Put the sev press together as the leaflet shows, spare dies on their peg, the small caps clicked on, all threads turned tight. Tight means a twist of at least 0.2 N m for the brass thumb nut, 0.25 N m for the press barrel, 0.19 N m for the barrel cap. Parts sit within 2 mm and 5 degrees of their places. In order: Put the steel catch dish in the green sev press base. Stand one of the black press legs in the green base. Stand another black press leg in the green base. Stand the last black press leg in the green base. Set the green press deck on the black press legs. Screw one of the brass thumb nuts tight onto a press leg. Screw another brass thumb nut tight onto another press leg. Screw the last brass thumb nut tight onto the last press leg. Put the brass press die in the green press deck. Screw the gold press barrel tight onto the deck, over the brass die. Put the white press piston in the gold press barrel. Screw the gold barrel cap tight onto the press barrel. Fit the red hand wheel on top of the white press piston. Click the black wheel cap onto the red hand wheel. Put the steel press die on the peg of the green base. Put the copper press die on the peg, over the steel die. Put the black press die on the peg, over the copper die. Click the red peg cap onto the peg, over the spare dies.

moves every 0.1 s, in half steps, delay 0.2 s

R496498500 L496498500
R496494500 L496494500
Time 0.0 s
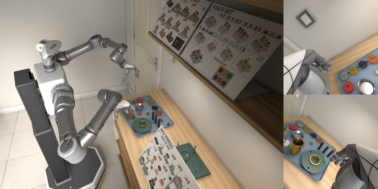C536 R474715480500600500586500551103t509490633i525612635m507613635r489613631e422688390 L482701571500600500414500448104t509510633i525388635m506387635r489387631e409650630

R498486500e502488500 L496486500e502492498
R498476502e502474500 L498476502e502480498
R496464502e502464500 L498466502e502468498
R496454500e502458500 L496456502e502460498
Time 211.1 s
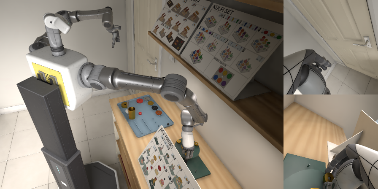C536 R572742427500600500483500402017t516533634i526566635m506566635r489546560e538622421 L449650623500600500485500401104t509510633i525388635m506387635r489387631e358600609

R499498497501608498500t497522492m500491496
R499498497501608498500t497522493e497538494
R499498497503610499500t497522493
R499498497503608499500t497521493
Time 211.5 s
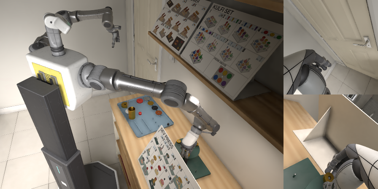C536 R572742427500600500419500441017t516533634i526566635m506566635r489546560e538630422 L449650623500600500485500401104t509510633i525388635m506387635r489387631e358600609

R497498496501608498500t497521493
R497498496501608498500t497521493
R497496496501610498500t497521493
R497496496501610498500t497521493e483472464 Le504502500
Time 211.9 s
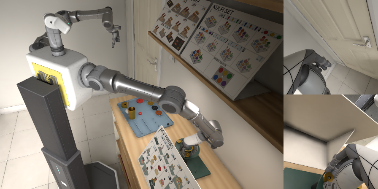C536 R572742427500600500401500514017t516533634i526567635m507566635r489546560e536635417 L449650623500600500485500401104t509510633i525388635m506387635r489387631e358600609

R497498496501608498500t497521493
R499496497501610498500t497521493
R497496496501602498500t497521493
R497498496501566498500t497521493
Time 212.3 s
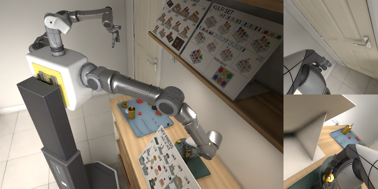C536 R572743427500600500438500579017t516533634i526567635m507566635r489546560e533629410 L449650623500600500485500401104t509510633i525388635m506387635r489387631e358600609

R497498496501528498500t496521493
Rt496521493
Rt496521493
Rt497516495i499491497m500493497
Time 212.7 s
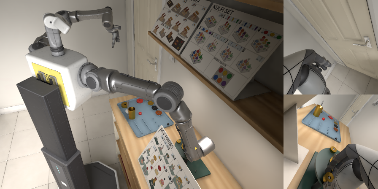C536 R572742427500600500482500598017t516533634i526567635m507566635r489546560e531622407 L449650623500600500485500401104t509510633i525388635m506387635r489387631e358600609

R496496498498498499500t499505499i499497499m500498499
R496496498498496499500t500499500i499500500m500501500
R496498498500494500500i499501500
R496498498500484500500t500499500
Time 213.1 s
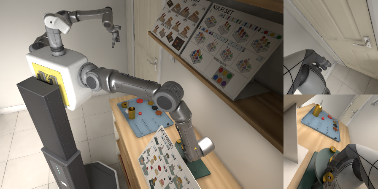C536 R572742426500600500482500598018t516533634i527567635m507567635r489546560e531621407 L449650623500600500485500401104t509510633i525388635m506387635r489387631e358600609

R498496499500448500500t500499500i500500499m500501500
R498494499500412500500t500497500i500502500m500503500
R496494498500392500500t499496500i500504500m500504500
R496496498499388502500i500503500e523552542 Le504502500
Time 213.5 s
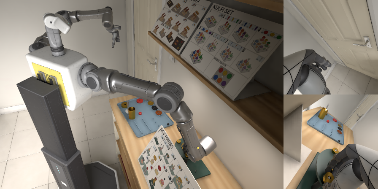C536 R572742427501600500466500594021t515531634i526569636m506569635r489546560e531624407 L449650623500600500485500401104t509510633i525388635m506387635r489387631e358600609

R496496498499386502500t500499500r500499503
R497496501499386502500r500498506
R496496500497386501500t500501500r500497507
R497496501497386501500r500499506
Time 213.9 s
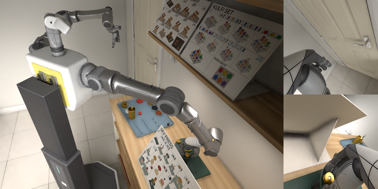C536 R572742426501600501410500543029t515528634i526573635m506572635r489546561e535633414 L450650623500600500485500401104t509510633i525388635m506387635r489387631e358600609

R497496501497388501500r500499505
R498496499497386501500
R498496499497386501500r500500502
R497496501497386501500
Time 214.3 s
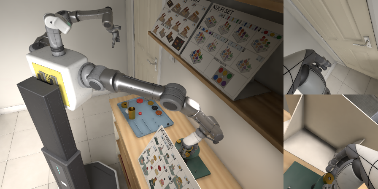C536 R572742426500600501406501465028t515528634i526573635m506573635r489544569e538632420 L449650623500600500485500401104t509510633i525388635m506387635r489387631e358600609

R497496501498386499500
R497496501498386499500
R496498500498386499500
R495500502500388500500
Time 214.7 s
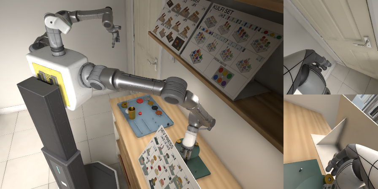C536 R573742426500600500461500408028t515528634i526573635m506573635r489543571e538624421 L449650623500600500485500401104t509510633i525388635m506387635r489387631e358600609

R495502502500388500500
R496500500500394500500
R495498502500430500500
hold
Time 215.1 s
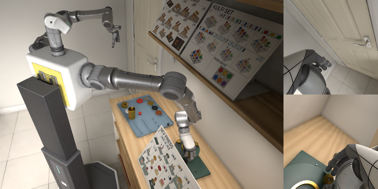C536 R573742426500600500539500408028t515528634i526573635m506573635r489543571e536616418 L449650623500600500485500401104t509510633i525388635m506387635r489387631e358600609

R496498500501494498500
hold
hold
hold
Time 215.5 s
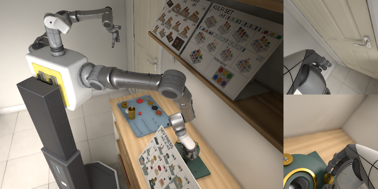C536 R572742426500600500565500424028t515528634i526573635m506573635r489543571e535614417 L449650623500600500485500401104t509510633i525388635m506387635r489387631e358600609

hold
hold
R496498500
hold
hold
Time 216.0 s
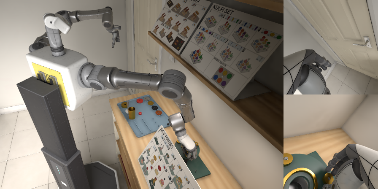C536 R572742426500600500565500424028t515528634i526573635m506573635r489543571e535614417 L449650623500600500485500401104t509510633i525388635m506387635r489387631e358600609

hold
R497498501500502500500t501504500i500497500m500497500
R497498501500504500500t501506500i500495500m500495500
R498496499500506500500m500495500
R496496498500506500500t500500499i500495500m500495500
R496498498500506500500i500495500m500495500
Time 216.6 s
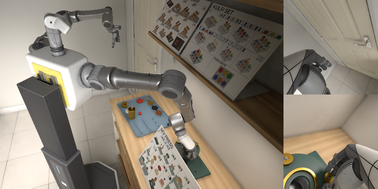C536 R572742427500600500564500423023t515531635i526570635m506570635r489543571e535614417 L449650623500600500485500401104t509510633i525388635m506387635r489387631e358600609

R498498499500512500500t501504499i499499499m500499499
R498498499500546500500t501513498i499497499m500497498r500500499
R496498500500586500500t502521495i498494498m500494497r500500497
R496498498500610500500t503525492i498491497m500491496e517536527
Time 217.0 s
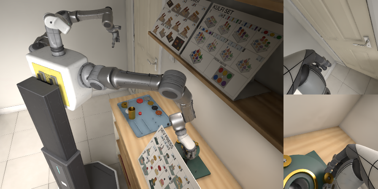C536 R572742426500600500560500420021t515530634i526567636m507566636r489543571e535614417 L449650623500600500485500401104t509510633i525388635m506387635r489387631e358600609

R498498499500614500500t502523493i498490497r500500497
R499498497500614500500t502523492i499489496m499490496r500500497
R499498497500614500500t502522493r500500497
R497498496500614500500t502522492r500500497
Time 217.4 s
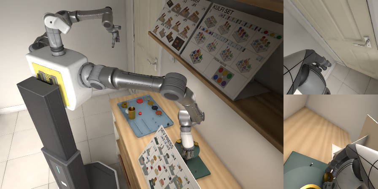C536 R572742427500600500496500400018t516533634i525567635m507566635r489543568e538620421 L449650623500600500485500401104t509510633i525388635m506387635r489387631e358600609

R497498496500612500500t502523493r500501497
R497498496500614500500t502523492i498490497m500491496r500501497
R497496496500614500500t502523492r500501497
R497496496501614498500t502523492r500501498
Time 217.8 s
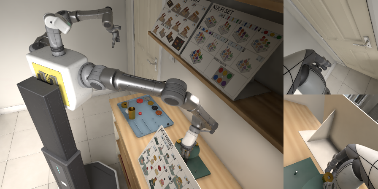C536 R572742427500600500425500434017t516533634i526567635m506565635r489544564e539629423 L449650623500600500485500401104t509510633i525388635m506387635r489387631e358600609

R496498495501612498500t502522492r500501498
R496498495501614498500t502522492r500501499
R496496495503614499500t502522492r500501499
R495496497503614499500t502523493
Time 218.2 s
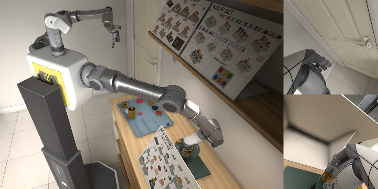C536 R572743427500600499400500508017t516533634i526567635m506566635r489545561e537635418 L450650623500600500485500401104t509510633i525388635m506387635r489387631e358600609

R495496497501614498500t502523493
R495496497501614498500t502523493e483442473
R495496497501608498500t502523493
R495496497500570500500t502523493
